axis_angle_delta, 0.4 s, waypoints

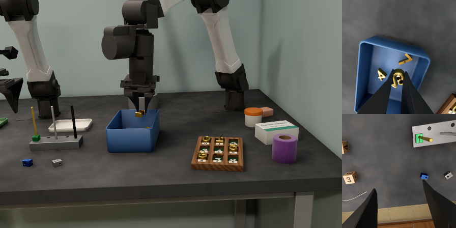R 396 -296 121, 1 0 -100, -6 100 0, 75. L 272 16 74, -3 -8 -100, 5 100 -8, 17. Camera 1157 81 324, -96 1 -29, 2 100 -4

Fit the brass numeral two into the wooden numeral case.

right position: 0.0 0.0 0.0
left position: 3.5 6.6 1.9; rotation: 0.07 -0.17 0.98 4.1; gripper: 0.7
